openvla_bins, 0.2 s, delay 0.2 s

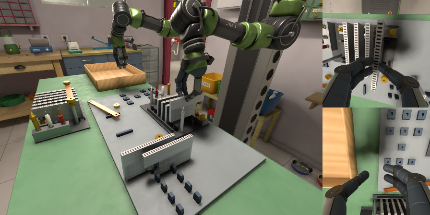R -216 -227 789, -2 88 48, 63 38 -68, 28, tips 0 -23 145, 12 22 146, -12 23 147. L 85 -41 513, -10 78 62, 50 57 -65, 6, tips 0 11 145, 12 -12 147, -12 -12 146. Base. Camera 348, 2 -88 -47

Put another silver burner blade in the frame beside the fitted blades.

128 128 128 128 128 128 57 128 128 128 128 128 128 128 128 128 128 132 130 128 128 128 0 128 128 128 128 128 128 128 128 128 128 128 128
